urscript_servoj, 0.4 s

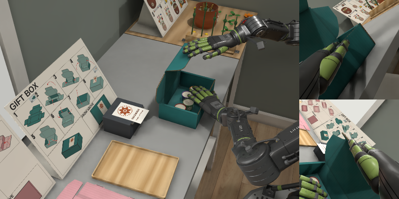R joints 42 33 -47 116 35 -54 23, 511 -26 190, 36 29 -89, 68 58 46, 28, tips 56 104 74, 26 139 101, 4 153 102, -18 144 98, -40 123 85. L joints 51 39 -95 103 -24 -31 88, 474 20 2, 38 -30 -87, -67 56 -49, 30, tips 55 -104 74, 27 -144 96, 4 -153 102, -18 -145 97, -40 -123 85. Torso joints 458. Base. Camera 265 1055 948, 30 -70 -65, -91 -41 1
servoj([0.7382, 0.5833, -0.8219, 2.0292, 0.6064, -0.9459, 0.3958]) # right
rq_move(182) # right
set_thumb([0.056, 0.104, 0.074]) # right
set_index([0.026, 0.139, 0.101]) # right
set_middle([0.004, 0.153, 0.102]) # right
set_ring([-0.018, 0.144, 0.098]) # right
set_little([-0.040, 0.123, 0.085]) # right
servoj([0.8941, 0.6765, -1.6549, 1.7948, -0.4166, -0.5413, 1.5303]) # left
rq_move(176) # left
set_thumb([0.055, -0.104, 0.074]) # left
set_index([0.027, -0.144, 0.096]) # left
set_middle([0.004, -0.153, 0.102]) # left
set_ring([-0.018, -0.145, 0.097]) # left
set_little([-0.040, -0.123, 0.085]) # left
set_torso([0.458])
set_base([0.000, 0.000, 0.0000])

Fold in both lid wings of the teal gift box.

servoj([0.7989, 0.5900, -0.8018, 2.0978, 0.6500, -1.0469, 0.4363]) # right
rq_move(178) # right
set_index([0.026, 0.142, 0.098]) # right
set_ring([-0.018, 0.145, 0.098]) # right
servoj([0.8770, 0.6639, -1.6633, 1.7571, -0.4173, -0.5230, 1.5377]) # left
rq_move(185) # left
set_index([0.027, -0.136, 0.105]) # left
set_little([-0.040, -0.122, 0.086]) # left
set_base([0.000, 0.000, -0.0002])
